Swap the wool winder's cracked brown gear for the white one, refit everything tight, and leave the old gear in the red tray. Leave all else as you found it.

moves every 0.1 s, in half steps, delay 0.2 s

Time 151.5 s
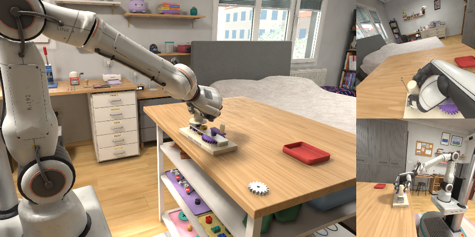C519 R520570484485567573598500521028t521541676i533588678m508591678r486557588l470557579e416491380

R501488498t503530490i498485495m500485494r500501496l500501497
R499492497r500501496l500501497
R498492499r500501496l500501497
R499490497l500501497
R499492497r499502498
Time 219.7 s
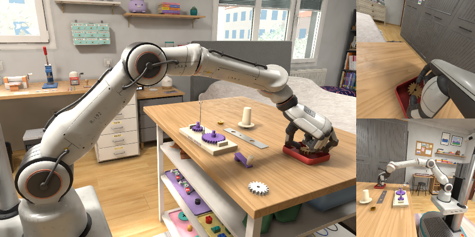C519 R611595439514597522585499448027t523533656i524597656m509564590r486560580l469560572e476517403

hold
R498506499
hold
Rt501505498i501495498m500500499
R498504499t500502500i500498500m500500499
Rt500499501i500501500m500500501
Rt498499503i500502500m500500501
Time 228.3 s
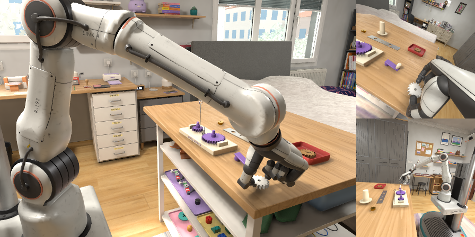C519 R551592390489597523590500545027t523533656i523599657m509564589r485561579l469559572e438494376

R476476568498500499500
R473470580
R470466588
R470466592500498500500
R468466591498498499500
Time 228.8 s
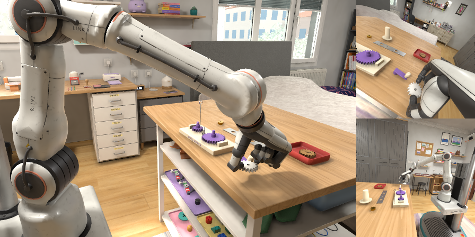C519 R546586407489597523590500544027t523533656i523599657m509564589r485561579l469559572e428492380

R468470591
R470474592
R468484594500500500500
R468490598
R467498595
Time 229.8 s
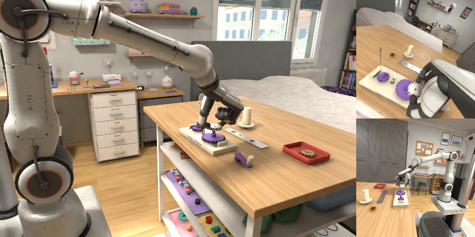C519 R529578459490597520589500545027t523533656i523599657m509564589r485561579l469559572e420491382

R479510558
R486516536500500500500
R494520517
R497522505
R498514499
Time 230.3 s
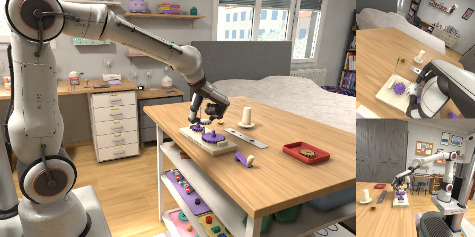C519 R524581476490598519589500545027t523533656i523599657m509564589r485561579l469559572e424491385

hold
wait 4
R499502497
hold
hold
R501500498
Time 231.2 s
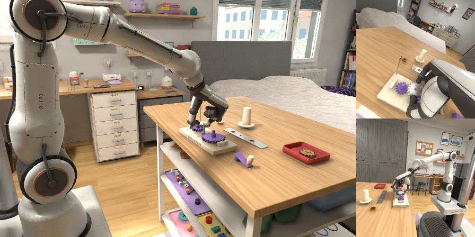C519 R524583476490597520589500545027t523533656i523599657m509564589r485561579l469559572e424491386

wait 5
R499502497
R501504498
R501506498
R501508498
R499508497
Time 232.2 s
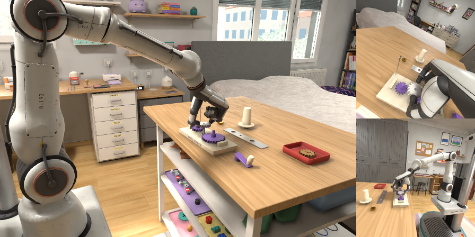C519 R524583476490597520589500545027t523533656i523599657m509564589r485561579l469559572e424492386

R499508497
R499510497t499509496i502491497
R501510498
R501512498
R498512499
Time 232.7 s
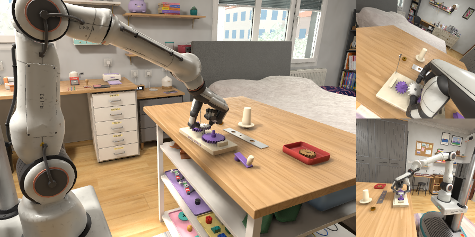C519 R525585476490598520589500545027t523533655i524598657m509564589r485561579l469559572e425492386

R498512499
R501512498
R501512498
R501512498
R499512497
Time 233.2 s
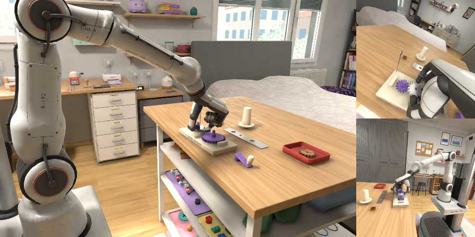C519 R525588476490597520589500545027t523533655i524598657m509564589r485561579l469559572e426492387

R499512497
R501512498
R501512498
R499510497
R499506497502500501500
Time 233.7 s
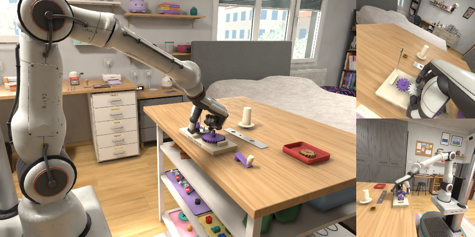C519 R525591476490598520589500545027t523532655i524598657m509564589r485561579l469559572e427492388

R500500500
R500500500500500500500
hold
hold
hold
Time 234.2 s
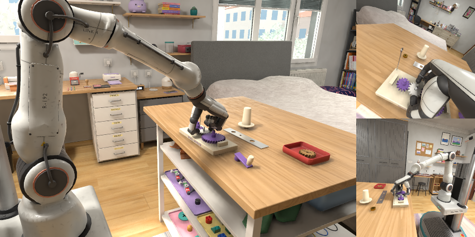C519 R525591476490597520589500545027t523532655i524598657m509564589r485561579l469559572e427492387

hold
R499502497t500505499i500496499
Rt500501500i500499500
R501504498t500499500i500501500
Rt500498500i500502500
Rt499497501i500503500
Rt499497502i500503500
hold
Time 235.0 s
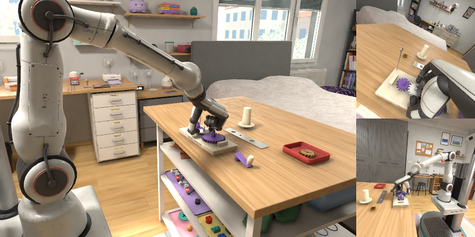C519 R525591476490597520589500545030t523531655i524600657m509564589r485561579l469559572e427492388

hold
R498500499i500501501m500500502r500499501l500499501
R498492499t501504499i499498499m500498516r501496514l501496512
R498480499t501508498i500494498m500498513r501497512l501497510
R508468498t501504499i500497499m500499511r501498511l501498510
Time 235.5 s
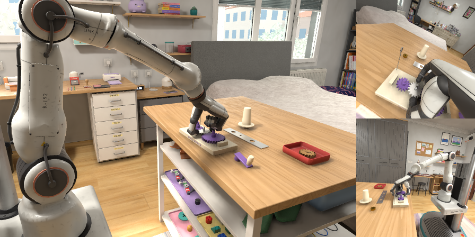C519 R525591476490597520589500545033t522529657i524602657m509563591r486560580l469559573e427492387

R523460501t500500499i500501500m500500504r500500503l501500503
R550470504498498499500r499500502
R583494508497498498500l500500501
R605510510497500498500
R609514511497500498500
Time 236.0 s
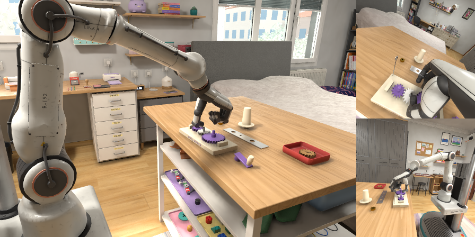C519 R536583477491598519589500546028t523532655i524601656m509561605r486557593l470556584e433493391

R603510509
R592508509498500496500
R575508505
R550506504
R528502501
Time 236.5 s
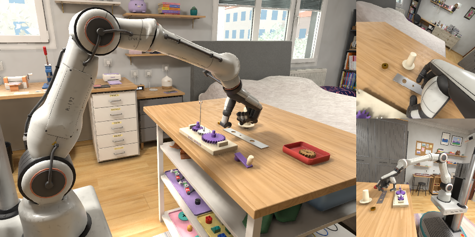C519 R562586479491598515589501547028t523532655i524601656m509561606r486557594l469556585e453502401

R512500500
R503500499499502497500
hold
hold
hold
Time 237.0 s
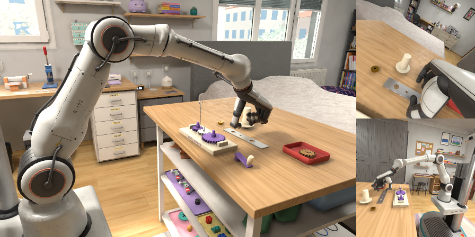C519 R566586480492599515589500546028t523532655i524601656m509561606r486557594l469556585e456503402

R498514499
R498530499
R498542499
R498544499
R498536499
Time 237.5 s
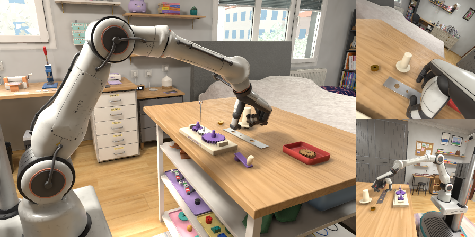C519 R566590480492599515589500546028t523532655i524601656m509561606r486557594l469556585e457504402

R497526498
R498516499
R498514499
hold
R499504497
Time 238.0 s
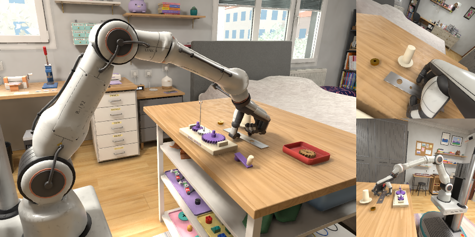C519 R566598480492599515589500546028t523532655i524601656m509561606r486557594l469556585e458505403

hold
hold
Rt501505500i500498500
Rt501507500i500495500
Rt501507500
R498502499i500496501
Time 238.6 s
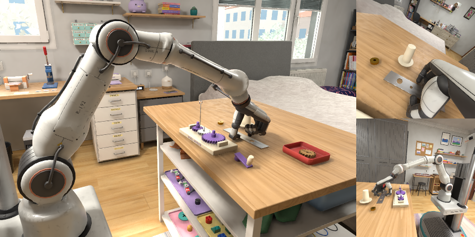C519 R566599480492599515589500546021t524537655i524598656m509561606r486557594l469556585e458505403

Rt499497500i500496501
Ri500495500
Rt500498500i500499500
Rt501504498i501497498m500500498r500500499l501500498
Rt501507498i501495498m500500496r500500496l501500496
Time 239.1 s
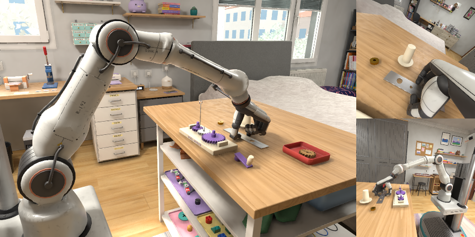C519 R566599480492599515589500546020t523536655i524593656m509561606r486557594l469556585e458505403

Rt501505499i501496499m500500495
Rm500500496r500501496l500501497
R498494499t500505499m500501497r500501497l500501498
R498486499t500506499i500495499m500501497r500501497l500501498
R498474499t500507498i500494498m500501497l501500498
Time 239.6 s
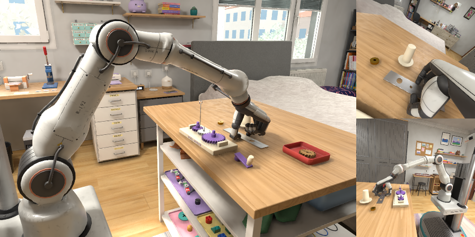C519 R566598480492599515589500546018t524538655i525593656m509562599r486558588l469557580e458505403

R501468498t501507498m500500496r500501497l501501497
R501470498m500500496r500501496l501501497
R499478497t501508498i501492497m500500496r500501496l500501497
Rt501509497i502491496m500500496r500501496l500501497
Rt501510497m500501496l500501497
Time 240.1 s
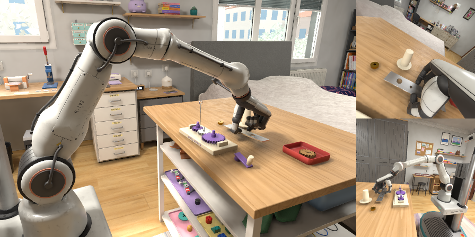C519 R566592480492599515589500546018t524538655i524593657m509563594r486559584l470558576e457504402

R500500500t501511496i502490496r499502498
Ri502489496m500501499
R498500499t501512495
Ri502488495
Rt501513495
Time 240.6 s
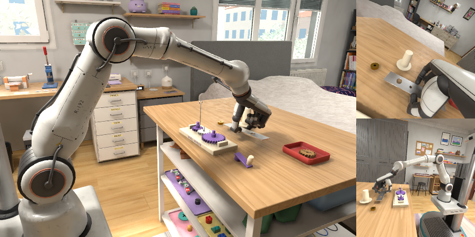C519 R566591480492599515589500546019t524538655i525593657m509564590r485560581l469559573e457504402

Rt501514495i502487494
R497498498
R484488495
R468476491502500501500m500500499r500501499l500500499
R448462488503500502500
R434454484503500502500
R419452482502500504500
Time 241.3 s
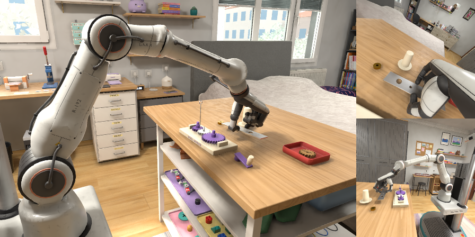C519 R561588479492598516589500546019t524538655i525593657m509564590r486561580l469559573e450500399

R406460480504498505500
R400478479504498505500
R404496476503498507500
R419508482
R442512487501500506500
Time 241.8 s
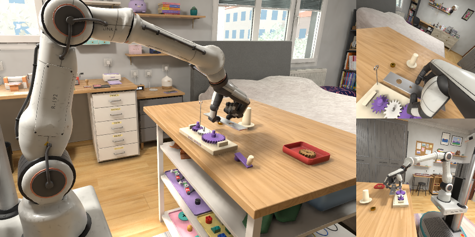C519 R535578473490597521589500546019t524538655i525593657m509564589r486561580l468559572e430492388

R465520492
R486522496
R494516498
R498506499
hold
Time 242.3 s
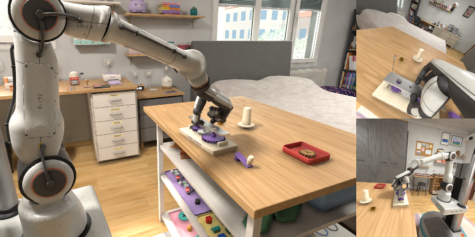C519 R526583472488597521589501546019t524538655i525593657m509564589r486561580l468559572e425492385

hold
hold
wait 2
R499502497500500496500
R498506499499502490500
R496508500499502490500
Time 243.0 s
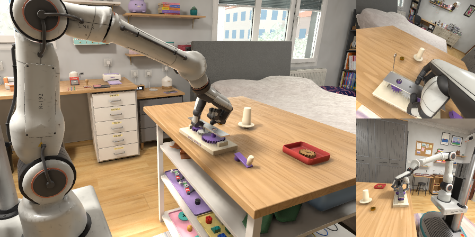C519 R526583472488597521589501546019t524538655i525593657m509564589r486561580l468559572e424492385

R497510501
R499512497
R499512497
R499512497
R500512500
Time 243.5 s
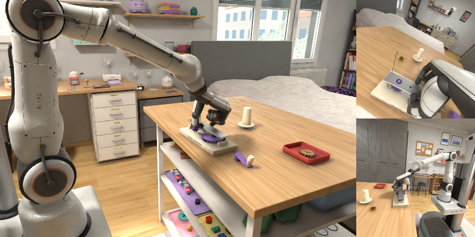C519 R526585472493598521589497545019t524538655i525593657m509564589r486561580l468559572e423491385

R500512500
R499510497
R499510497
R498510499
R498508499
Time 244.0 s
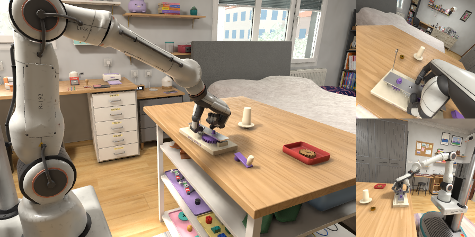C519 R526588472493598521589497545019t524538655i525593657m509564589r486561580l468559572e424492385

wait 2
R501506498t501507498i501493497
Rt500500501i500499500
Rt500499500i500501500
R498508499t500498500i500502500
R498506499t500497500i500503500
R498502499t499497500i499504500
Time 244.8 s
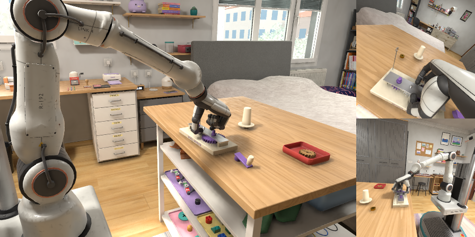C519 R527589472493598521589497545020t524537655i525594657m509564589r486561580l468559572e425492386

R499488497t499494501i499508500m500499506r500497504l501498504
R499474497t499496500i498506500m500498510r500498504
R501460498t500498499i499503499m500497511r500497509l501497508
R498452499m500500508r500499507
R498454499m500501506r500500505
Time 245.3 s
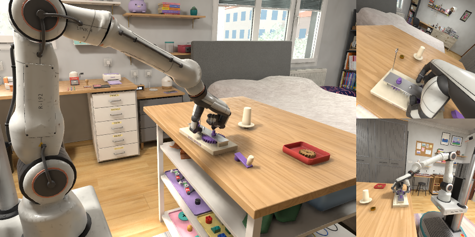C519 R526586471493598521589497545029t523532656i524602657m509562597r486559584l469557576e423491385

R498466499m500501504r500500503l501500502
R501484498r500500503l501500502
R501496498l501500503
Rr500499502
Rr500499502
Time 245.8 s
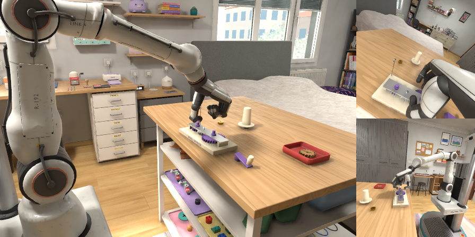C519 R526577472493598521589497545028t524532654i524601656m509562605r486558592l470555583e421491383

Ri500500501l500500501
Rt500497505i500505508m499500506
Rt500485517i501520519m498507532
Rt500467522i504536520m498539562
Rt499461515i508538511m500572562
Rt499470504i506521503m502570538
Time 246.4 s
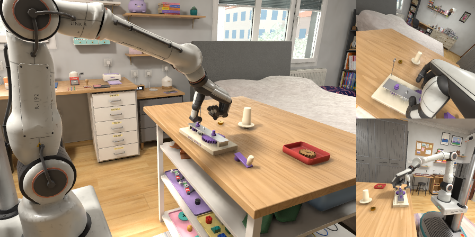C519 R526577472493598521589497545059t524516672i524623675m507569640r486557594l469555585e421491383

Rt498485498i506508499m502550510
Rt498493498i504503499m501523500
Rt499497499
Rm500504500
Ri500501500
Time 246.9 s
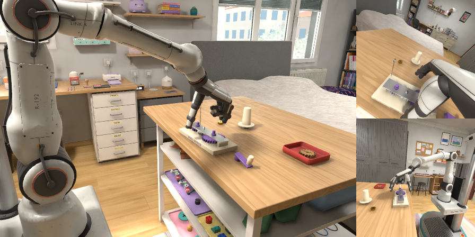C519 R527577472493598521589497545136t521485675i534648677m509648677r486557594l469555585e421491383

hold
hold
hold
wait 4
R505494510498498499500t500510501i500493501m500495500
R509484523497496498500t500516501i500487501m500489500
